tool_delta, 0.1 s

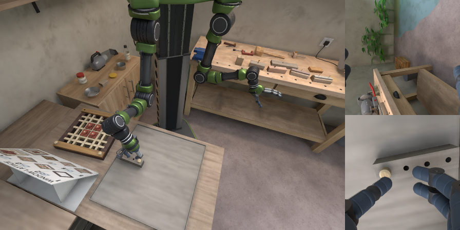R -177 786 401, -3 100 2, -89 -4 45, 26, tips 0 -22 145, 12 21 147, -12 21 146. L 688 734 799, 81 42 -41, -37 91 19, 126, tips 0 75 145, 12 -74 147, -12 -74 147. Base. Camera 882, 3 75 66, 100 -4 0

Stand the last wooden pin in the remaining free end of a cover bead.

R494474510500501488501t500500500i500500500m500500500 L500500500i500500500m500500500 B500500500
